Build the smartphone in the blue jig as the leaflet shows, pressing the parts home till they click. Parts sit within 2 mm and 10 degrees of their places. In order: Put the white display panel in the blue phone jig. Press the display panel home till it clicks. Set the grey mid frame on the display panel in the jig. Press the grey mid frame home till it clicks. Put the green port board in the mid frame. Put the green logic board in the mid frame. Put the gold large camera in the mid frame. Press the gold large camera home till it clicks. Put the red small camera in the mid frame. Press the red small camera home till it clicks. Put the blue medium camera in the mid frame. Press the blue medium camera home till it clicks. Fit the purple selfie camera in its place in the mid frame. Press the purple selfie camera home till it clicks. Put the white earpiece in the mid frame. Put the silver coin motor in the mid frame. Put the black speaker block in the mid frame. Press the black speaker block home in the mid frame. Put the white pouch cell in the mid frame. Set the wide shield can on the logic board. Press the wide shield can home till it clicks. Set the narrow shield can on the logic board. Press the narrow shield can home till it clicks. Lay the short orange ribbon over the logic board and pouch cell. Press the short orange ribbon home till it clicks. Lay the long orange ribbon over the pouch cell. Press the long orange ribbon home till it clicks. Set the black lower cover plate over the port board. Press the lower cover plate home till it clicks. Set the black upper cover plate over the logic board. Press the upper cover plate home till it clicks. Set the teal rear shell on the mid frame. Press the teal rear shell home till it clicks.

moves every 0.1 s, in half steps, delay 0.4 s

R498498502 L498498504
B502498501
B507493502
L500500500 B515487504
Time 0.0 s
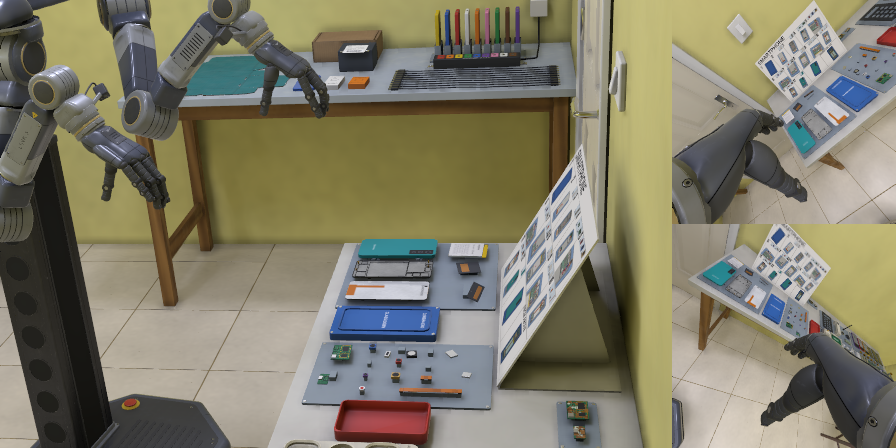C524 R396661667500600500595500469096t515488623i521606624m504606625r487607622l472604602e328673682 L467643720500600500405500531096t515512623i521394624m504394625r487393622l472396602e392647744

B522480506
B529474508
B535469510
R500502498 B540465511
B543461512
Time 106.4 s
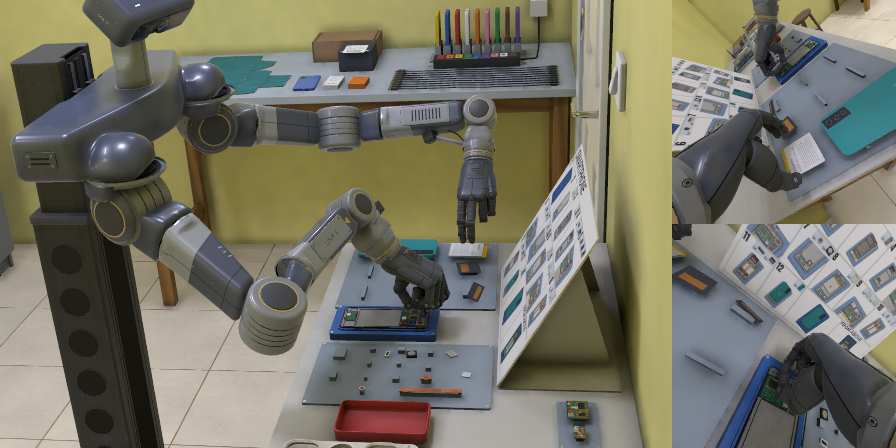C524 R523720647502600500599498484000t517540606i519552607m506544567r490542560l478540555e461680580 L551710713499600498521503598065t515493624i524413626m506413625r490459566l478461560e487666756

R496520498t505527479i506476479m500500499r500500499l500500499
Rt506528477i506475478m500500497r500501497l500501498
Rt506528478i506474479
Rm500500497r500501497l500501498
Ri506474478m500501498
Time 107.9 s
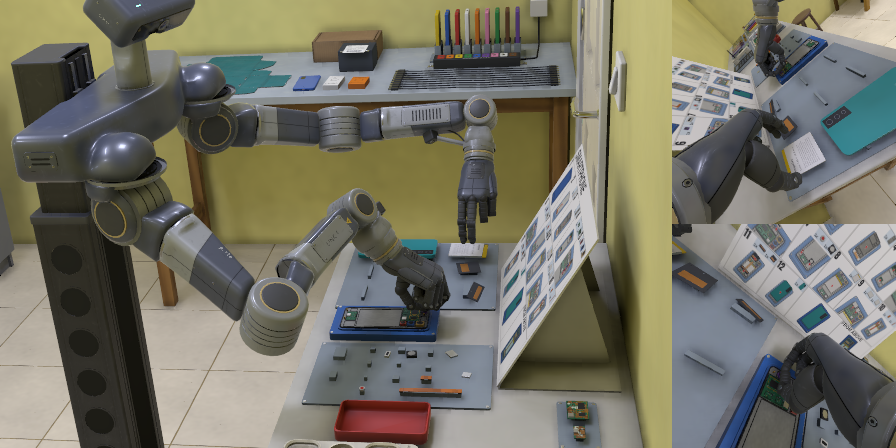C524 R523719646502600499599498484000t517544606i519552607m506545563r490543556l478542551e462680580 L551710713499600498521503598065t515493624i524413626m506413625r490459566l478461560e487666756

R492496488500502500500t506524478i506475478l501500501e496494490
R481492473502504500500t503512489i503486490m500499504r499500503l501500503e485496477
R466490449502508500500t501497498i500502499m500500506r500499504l501498506e467504461
R454490428500510500500t500490501i499508501m500498507r500498508l501498507e450508448
R447492416500510500500t500491501i499509502m500498505e434510440
R443498412500510500500m500499504r500499504l500499503e424510439
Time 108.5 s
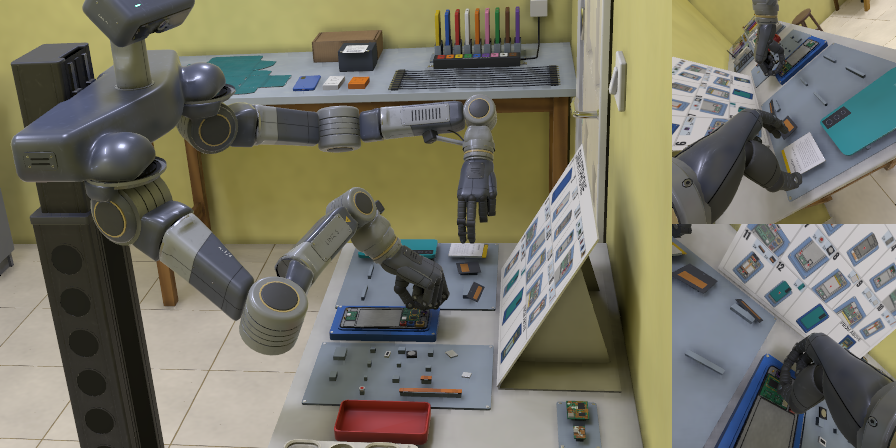C524 R522718645502600499599498483000t517543606i519552607m506545563r490543556l478542551e460679578 L551710713499600497521503598065t515493624i524413626m506413625r490459566l478461560e487666756

R449508422500510500500t500498501m500501504r500500502e426510449
R460512439500508500500
R475514463500506500500r500500501
R489514484t501501500i500499500
R496512494
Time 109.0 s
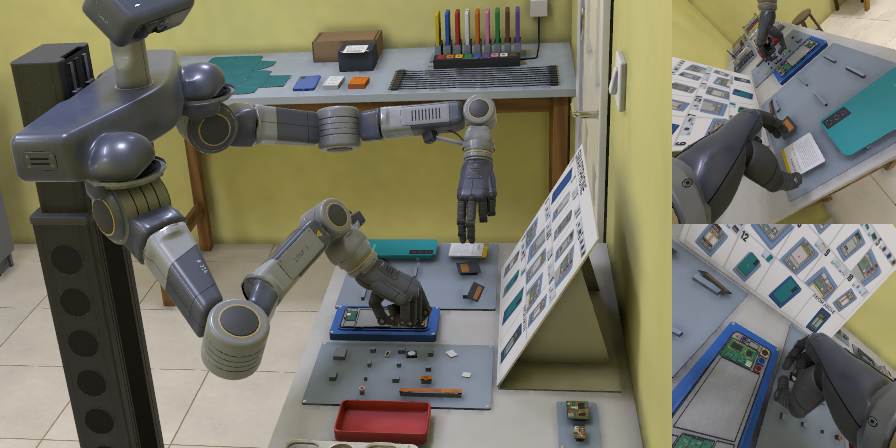C524 R509717624502600500597498474003t517534606i519560608m507542572r490541565l479539559e442682562 L551710712499600497521503598065t515493624i524413626m506413625r490459566l478461560e487666756

R498508498t500501500
R498504500i500499500
R498502500
hold
hold
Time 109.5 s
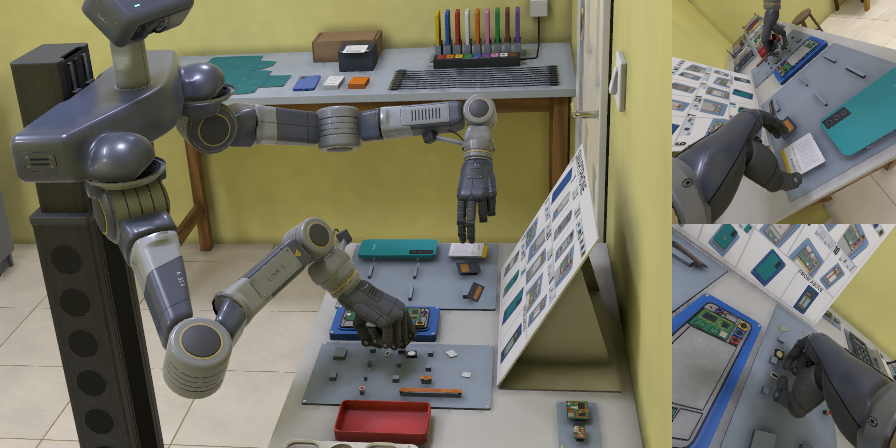C524 R504721617502600500596498471002t518534607i519560608m507544574r490540566l478539559e435684560 L551710713499600498521503598065t515493624i524413626m506413625r490459566l478461560e487666756

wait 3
R498494500
R500488502t500503500i500496500
R507484516498498500500t500504500i500495500
R519480533498494500500i500495500
R534482555500492500500t500503500i500495500e563484530
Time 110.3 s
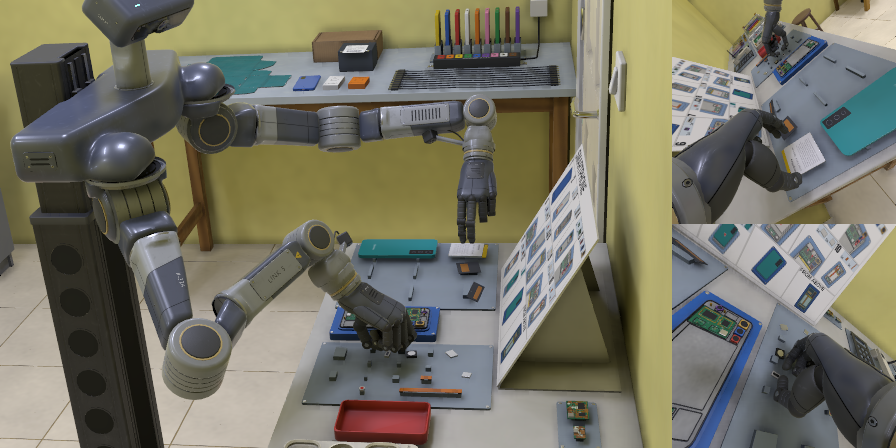C524 R504721617502600500596498471002t517535607i519559608m507544574r490540566l478539559e435684560 L551710713499600498521503598065t515493624i524413626m506413625r490459566l478461560e487666756

R545488574500492500500e577484545
R551494586500490500500t500503499i500497499e580488559
R551500586500490500500t500500499e574490565
R543504574500490500500t501508495i502491494m500500498r500500499l500500499e556492556
R532504555500492498500t502512493i503488492m500500497r500500497l501500497e537494543
